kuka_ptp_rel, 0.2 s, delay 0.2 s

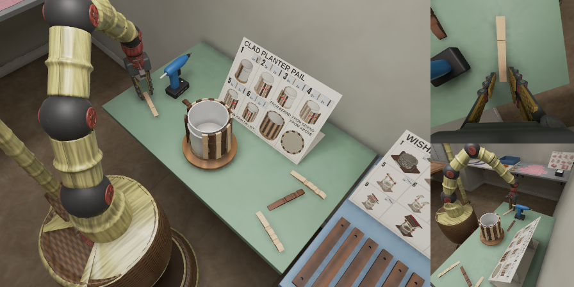R joints -41 25 19 94 -2 44 -28, 474 373 27, -2 -5 -100, -94 33 0, 32. Torso joints 124. Base. Camera 23 -472 1001, 40 38 -83, 69 -72 0

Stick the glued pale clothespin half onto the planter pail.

GRIP(15.9)
